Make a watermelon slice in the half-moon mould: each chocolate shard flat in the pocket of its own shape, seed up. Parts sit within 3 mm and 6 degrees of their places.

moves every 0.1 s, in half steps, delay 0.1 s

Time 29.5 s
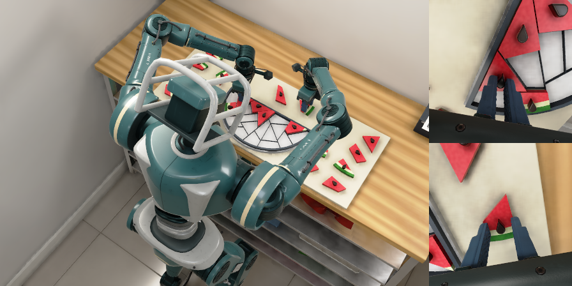C556 R581870536500600500563500578030e582793464 L523868544500600500460500408011e452789549

R500500500500500500478 L500500500500500500509
hold
hold
hold
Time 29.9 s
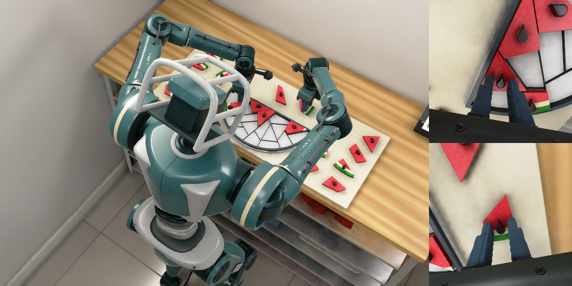C556 R581871536500600500563500578016e582793464 L523868544500600500460500408020e452789549

hold
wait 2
R500496500 L500498500
R500492500 L500492500
R500474500 L500480500
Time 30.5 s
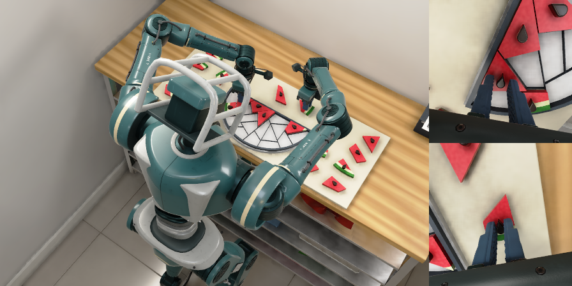C556 R581870536500600500563500578011e582793464 L523868544500600500460500408020e452789549

R500458497500502500500 L500468503500502500500
R493450487500506500500 L501464513500506500500
R481454471500514500500e515450475 L502466528500512500510
R460466441500528500500e526436455 L504474562500524500500e496496498
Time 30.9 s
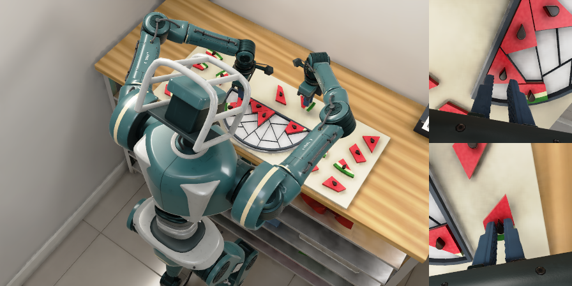C556 R580862534500600500565500576011e583788462 L523861546500600500458500409020e451786549

R443478414499540501500e532434441 L506484591500536500500e503504497
R433492395499546501500e528438437 L506498608501542499500e513516502
R432502394499548501500 L509508608501544499500e521524499
R433514398499546501500e520468451 L509520605501542499500e531532498
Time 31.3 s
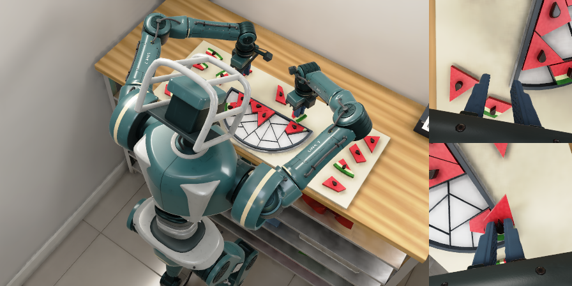C556 R569858516501600501584499555011e588775451 L524859564500600500436500423030e452787549

R441518410499540501500e521490461 L508528592501538499500e537536495
R460516438499528501500 L506526564501526499500e533528497
R477510467499516501500 L502518537501514499500
R490504487 L501508516
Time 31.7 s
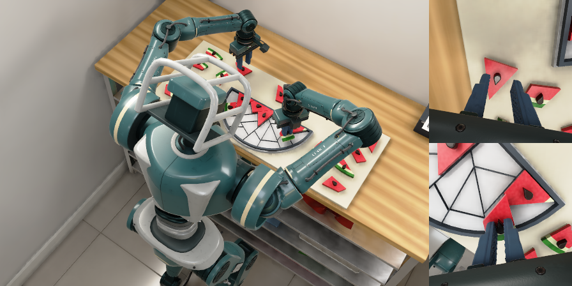C556 R559861500500600501595499533011e592770443 L525863581500600499420499439030e458794548

hold
hold
hold
R501510501 L499512499
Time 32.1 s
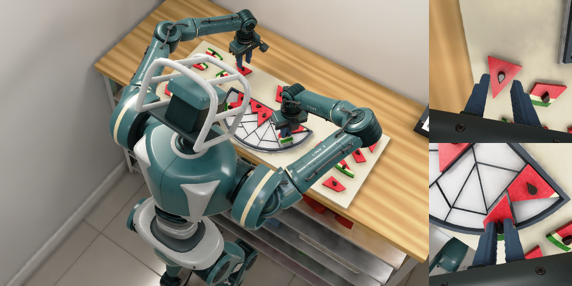C556 R558862499500600500595500531011e592770442 L525864582500600500420500440030e459795548

R504520502500502500500 L499522499500502500500
R504526502 L499528499
R501526501e507524504 L500526500
R500520500e510528502 L499520499
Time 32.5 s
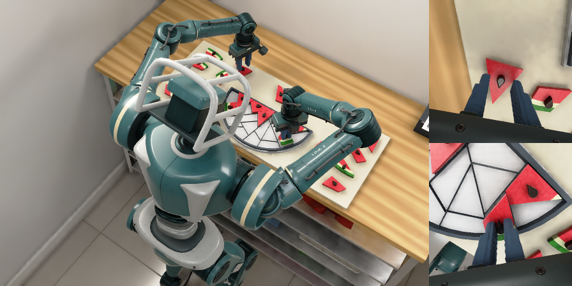C556 R559866499500600500595500531011e592772443 L525868582500600500419500441030e459796548

R500514500e510524499 L500512500
hold
R500502500
hold
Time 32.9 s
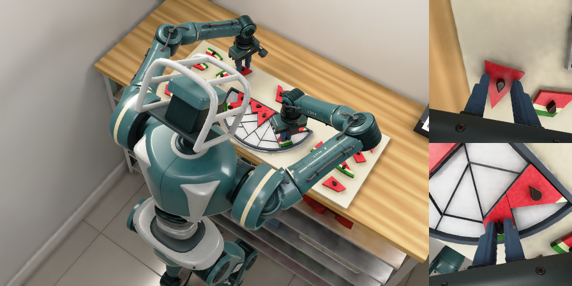C556 R559868499500600500595500531011e594776444 L525870582500600500419500441030e460798548

hold
R500500500500500500510 L500500500500500500478
R500500500500500500509
hold
hold
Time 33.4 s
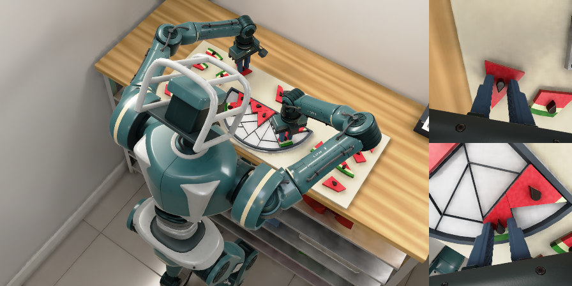C556 R559868499500600500595500530020e594776444 L525870582500600500419500441016e460798548

hold
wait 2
R500496500 L500498500
R500488500 L500482500
R500476500 L500460500
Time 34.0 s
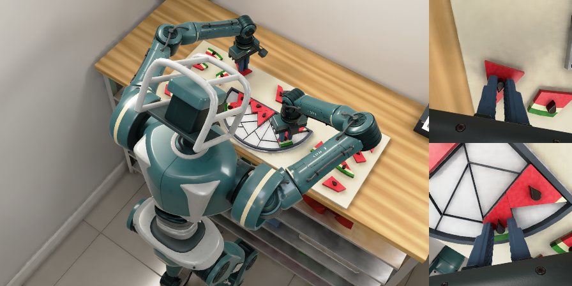C556 R559868499500600500595500530020e594776444 L525870582500600500419500441011e460798548

R508470500 L503446492500502500500
R524468499 L506446475500506500500
R557474498500498500510 L514456442501514501500e492464500
R596482497 L525470404500526503500e499462496
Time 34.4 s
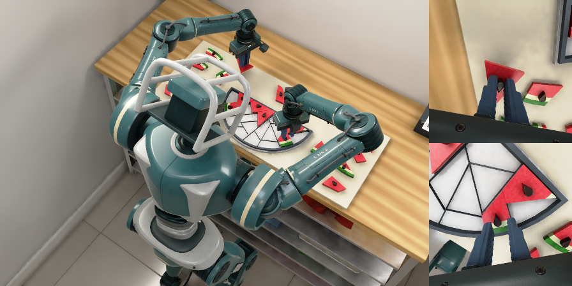C556 R561862499500600500595500531020e595774441 L526861579500600500418500443011e458793548

R626492496500498500500 L533482375499534501500
R636498495500498500500 L536492364499536501500
R637502496 L536498364499536499500
R640500496500496500500e522540468 L537500362499536499500e539488485
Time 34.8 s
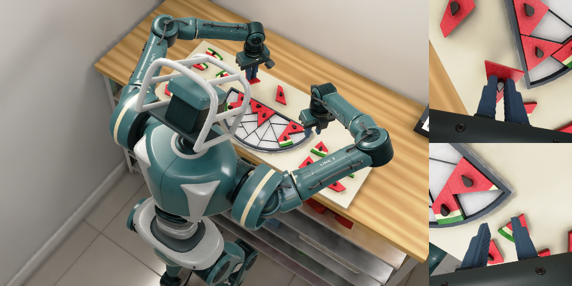C556 R584860499500600500595500532030e600777430 L532857556499600501408500461011e459787548

R642502495 L536504361499536501500e550488480
R642506495500498497500 L537506359499538501500e561496475
R633512497500498497500 L534514368499536501500e561502472
R622518497 L531522379499532499500e566508468
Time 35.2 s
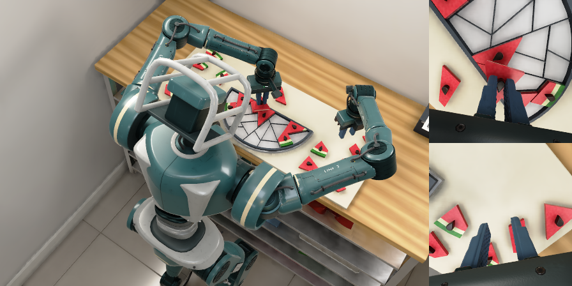C556 R613860498499600500594501534030e603784426 L540857527500600501401500487011e469786544

R596518497500498497500 L525524404499524499500
R559514499 L517518440499516499500
R527506502 L508508473500508500500
R508502503 L502502490
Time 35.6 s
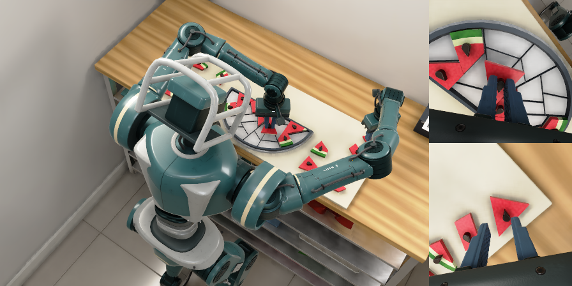C556 R633864497499600500594501535030e603790431 L546861507500600500400500505011e480787538

hold
L500500500
hold
R500506503 L501506501
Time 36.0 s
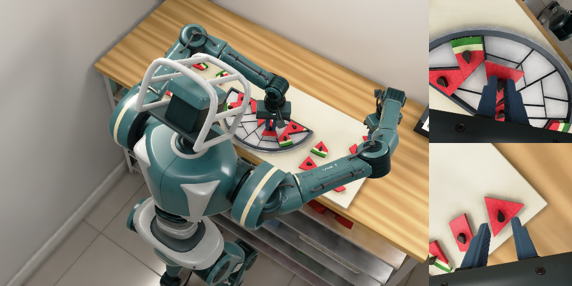C556 R635864497500600500594500535030e603791431 L546862506500600500400500507011e480788537

R500518506 L503514500
R500526506 L504522499500502500500
R500528503 L501526499
R501522501 L500522500
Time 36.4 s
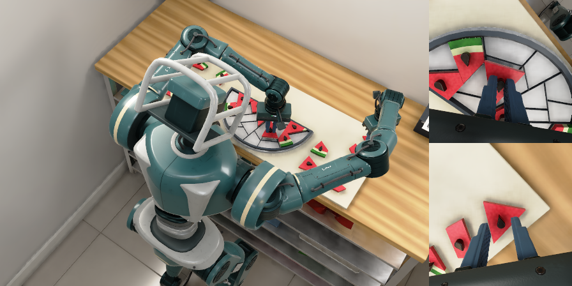C556 R635868498500600500594500535030e603792433 L547865506500600500400500507011e481789537

R500516500 L500516500
R500508500 L500510500
hold
hold
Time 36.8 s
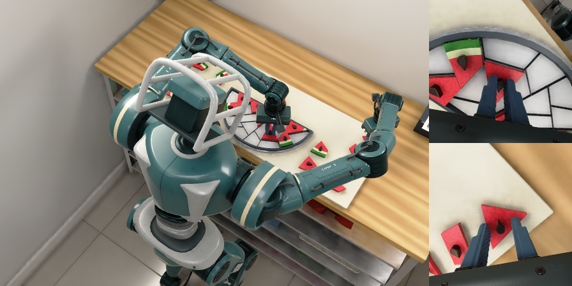C556 R635870498500600500594500535030e603794433 L547868506500600500400500508011e482791537

hold
R500500500500498500478 L500502500500500500510
L500502500500500500509
hold
hold
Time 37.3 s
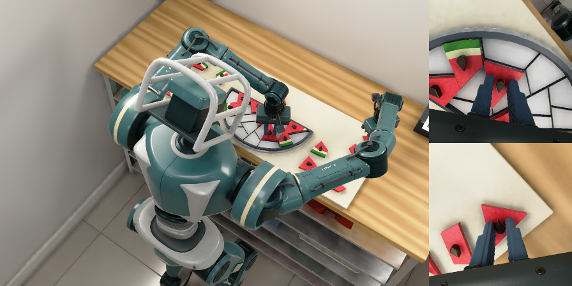C556 R635870498500600500593500536012e603794433 L547868506500600500400500508020e482792537

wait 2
L500498500
R500496500 L500496500
R500484500 L500486500
R500464500 L500472500
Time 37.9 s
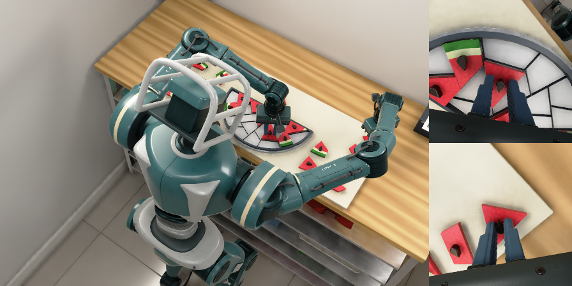C556 R635870498500600500593500536011e603794433 L547868506500600500400500508020e482791537

R491454503 L496464507500498500500e487474504
R474454505500502500500 L488464522500494500500
R439460511 L469470552500484500510
R398472517501502501500 L448478588500472500500
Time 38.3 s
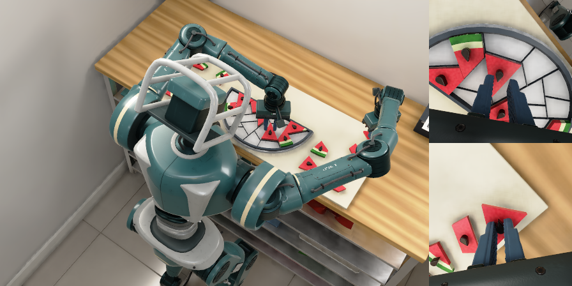C556 R632862499500600500593500535011e603790431 L546862508500600500400500506020e479787538

R365484524500502503500 L431488616499464501500e404490544
R355492525499504501500 L425496624499462501500e399492539
R351498526499504501500e485468525 L424500626500460500500e403498529
R349500525e479472536 L425500624500460500500e409504523
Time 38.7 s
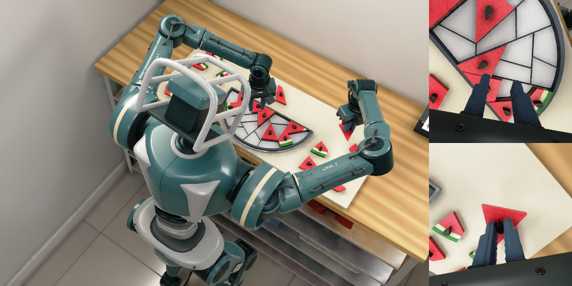C556 R608858503500600500594500534011e602783430 L533858529500600500402500483030e461785546

R351500523501504501500e475478546 L426502626500460500500e416506516
R352504525501504501500e470482556 L425506627501462501500e423512510
R359510524500504503500 L429514620501464501500e438514507
R369516522 L435526612500466500500e452518505
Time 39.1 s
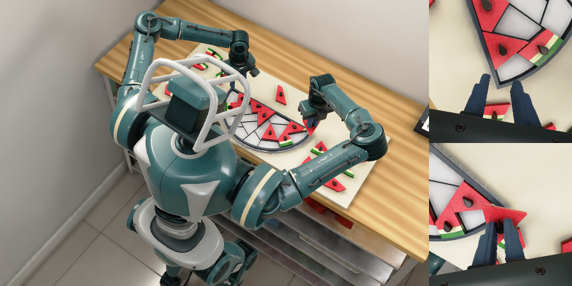C556 R577858507501600500595499531011e597778439 L517859555500600500410500456030e443787550

R398518517499502501500 L448528588500472500500e466516502
R436512511500502500500 L468520556501482501500
R472506505 L487510524501492501500
R490502501
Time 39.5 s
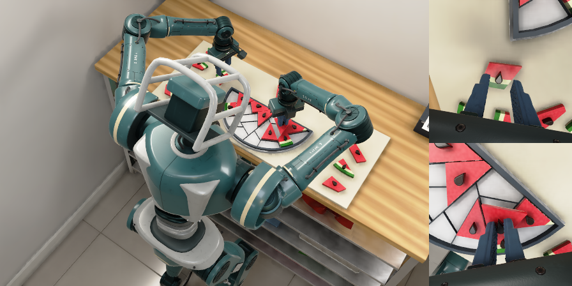C556 R556862511500600500596500530011e590777450 L505864574500600499421500439030e436790551

L499500501
hold
hold
R501510499500498500500 L500512500
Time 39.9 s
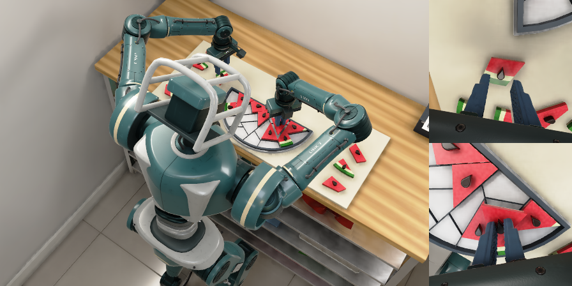C556 R554862511500600500596500529011e589777451 L505864575500600500422500438030e436790551

R503520500 L500522500501502499500
R501526501 L500528500
R500526500 L500526500
R500520500 L500520500
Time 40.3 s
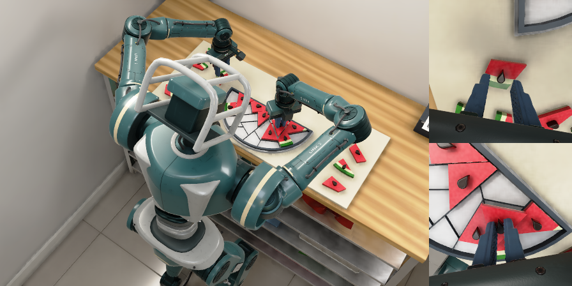C556 R555865511500600500595500530011e589779452 L505868575500600500421500438030e436792551

R500514500 L500512500
hold
hold
hold
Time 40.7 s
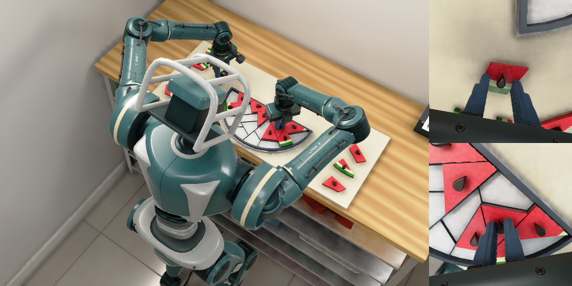C556 R554868511500600500595500530011e589781453 L504871575500600500421500439030e436793551

R500502500500500500510 L500500500500500500478
R500502500500500500509
hold
hold
hold
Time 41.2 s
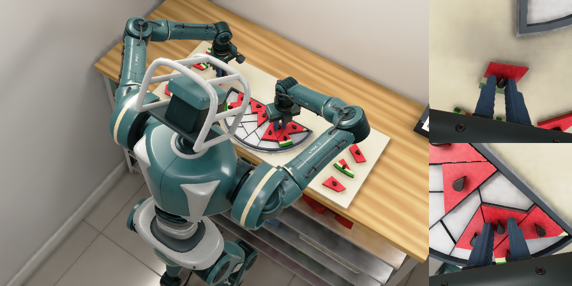C556 R554868511500600500595500530020e589781453 L504871575500600500421500439012e436793551

hold
R500498500 L500498500
R500496500 L500496500
R500486500 L500482500
R500476500 L500460500
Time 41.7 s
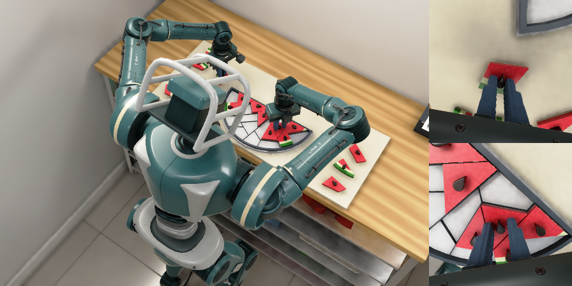C556 R554868511500600500595500530020e589781453 L504870575500600500421500439011e436793551

R504468496500502500500 L502446493500494500500
R513468490500508500500 L505446479499486501500e496468496
R532474481500522500510 L510456449499468501500
R553482466500538500500 L515470414499444501500
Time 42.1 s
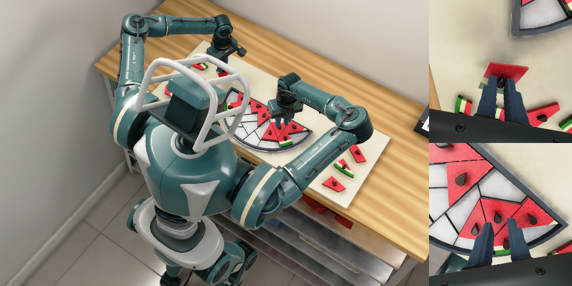C556 R556862510500600500596500526020e590778450 L505860572500600500426500433011e435789551

R570490455500548500500 L517484390500428503500
R575496451499552501500 L520492382500420503500e513476496
R575502451499554501500 L520500379499418501500e526474495
R575506451500554500500 L520506379499418501500
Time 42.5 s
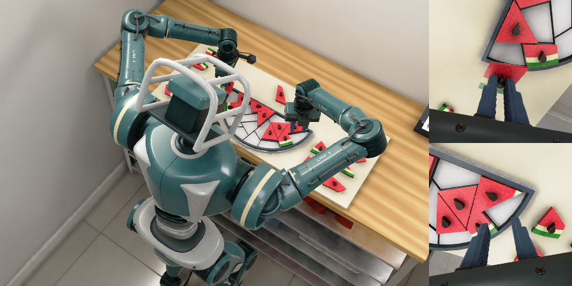C556 R571860501500600500600500492030e597776438 L509856549500600501468501405011e436784550

R572510454499550499500e528518437 L518514383499420501500
R569518456499548499500e527528441 L517522390499426501500
R553522466500538500500e519528457 L512524417499442501500
R533516480500524500500e513524471 L508518448499462501500
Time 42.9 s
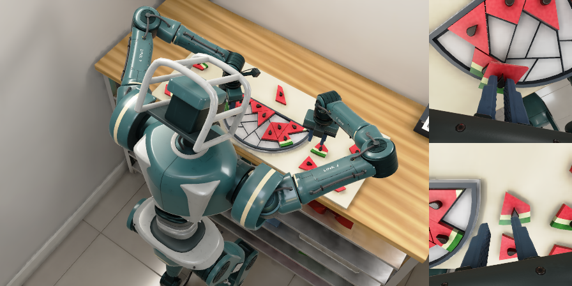C556 R585863492500600500590500457030e602779425 L513860526500600501521501402011e444780549

R514506492499510499500e507518487 L505510476499482499500
R506502497e503508494 L500504492499494499500
R500500500500500500500
R500500500
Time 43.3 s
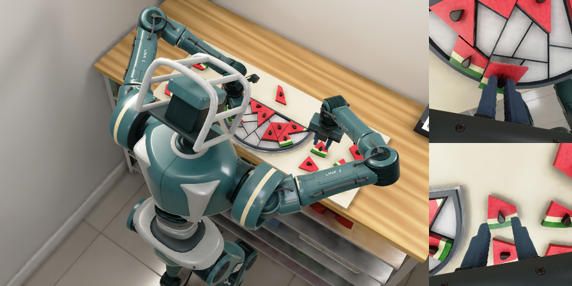C556 R588864490500600500587500451030e604782421 L514862521500600500534500406011e449780548

hold
R501506501 L503504500
R503518500 L503514500500502500500
R503526500 L503522500
R503526500 L500526500
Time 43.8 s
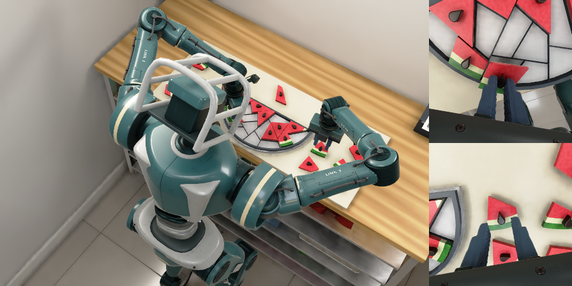C556 R588866490500600500587500451030e604783421 L514863521500600500533500406011e449781548

R500522500 L500524500
R500514500 L500518500
R500508500 L500510500
hold
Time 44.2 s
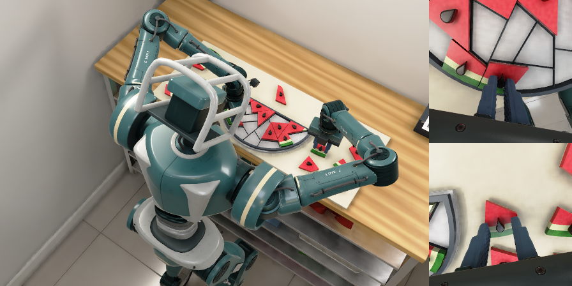C556 R589870490500600500587500451030e605785422 L514868521500600500533500405011e451783549

hold
hold
R500500500500500500478 L500500500500500500509
hold
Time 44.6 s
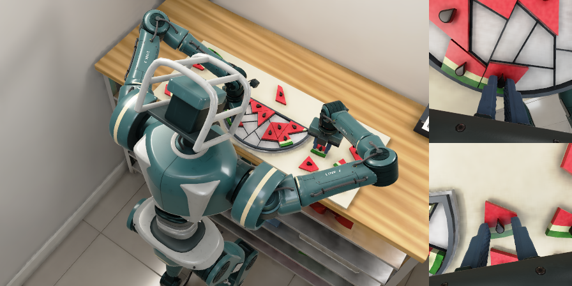C556 R589871490500600500587500451030e605786422 L514868521500600500533500405012e451783549

hold
hold
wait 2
R500498500
R500496500 L500498500
